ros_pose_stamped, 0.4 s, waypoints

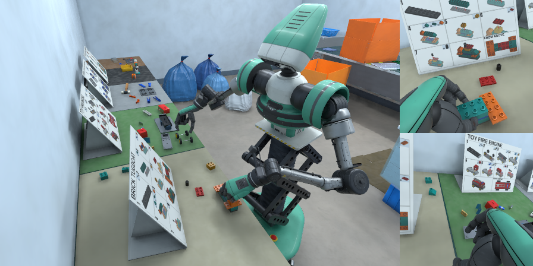R 452 -245 143, 25 22 -94, 66 -75 0, 33, tips 15 14 124, 15 80 125, 7 43 75, -10 40 66, -22 39 60. L 475 140 49, -7 -46 -88, -98 19 -2, 14, tips 18 -26 124, 15 -66 125, 7 -45 63, -10 -43 55, -22 -42 51. Base. Camera 955 680 754, -46 -72 -51, -84 54 0
right_pose: {position: {x: 0.4517, y: -0.2455, z: 0.1427}, orientation: {x: -0.922, y: -0.348, z: -0.160, w: 0.058}}
right_gripper: {position: 0.0326}
right_thumb: {thumb_x: 0.0151, thumb_y: 0.0138, thumb_z: 0.1244}
right_index: {index_x: 0.0148, index_y: 0.0796, index_z: 0.1254}
right_middle: {middle_x: 0.0066, middle_y: 0.0431, middle_z: 0.0745}
right_ring: {ring_x: -0.0098, ring_y: 0.0402, ring_z: 0.0656}
right_little: {little_x: -0.0215, little_y: 0.0394, little_z: 0.0599}
left_pose: {position: {x: 0.4749, y: 0.1403, z: 0.0491}, orientation: {x: 0.615, y: -0.751, z: 0.162, w: 0.179}}
left_gripper: {position: 0.0139}
left_thumb: {thumb_x: 0.0176, thumb_y: -0.0263, thumb_z: 0.1241}
left_index: {index_x: 0.0149, index_y: -0.0658, index_z: 0.1248}
left_middle: {middle_x: 0.0065, middle_y: -0.0445, middle_z: 0.0630}
left_ring: {ring_x: -0.0104, ring_y: -0.0433, ring_z: 0.0555}
left_little: {little_x: -0.0221, little_y: -0.0421, little_z: 0.0506}
base: {forward: 0.0000, left: 0.0000, turn_left: 0.000}

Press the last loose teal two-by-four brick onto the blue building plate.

right_pose: {position: {x: 0.4535, y: -0.2449, z: 0.1427}, orientation: {x: -0.922, y: -0.348, z: -0.159, w: 0.058}}
right_gripper: {position: 0.0327}
right_thumb: {thumb_x: 0.0150, thumb_y: 0.0140, thumb_z: 0.1244}
right_index: {index_x: 0.0148, index_y: 0.0797, index_z: 0.1254}
right_middle: {middle_x: 0.0066, middle_y: 0.0432, middle_z: 0.0737}
right_ring: {ring_x: -0.0098, ring_y: 0.0404, ring_z: 0.0656}
right_little: {little_x: -0.0213, little_y: 0.0391, little_z: 0.0593}
left_pose: {position: {x: 0.4757, y: 0.1406, z: 0.0541}, orientation: {x: 0.616, y: -0.750, z: 0.159, w: 0.181}}
left_gripper: {position: 0.0001}
left_thumb: {thumb_x: 0.0184, thumb_y: -0.0575, thumb_z: 0.1126}
left_index: {index_x: 0.0208, index_y: -0.0353, index_z: 0.1120}
left_middle: {middle_x: 0.0065, middle_y: -0.0441, middle_z: 0.0634}
left_ring: {ring_x: -0.0102, ring_y: -0.0427, ring_z: 0.0556}
left_little: {little_x: -0.0217, little_y: -0.0421, little_z: 0.0505}
base: {forward: 0.0003, left: 0.0001, turn_left: 0.000}
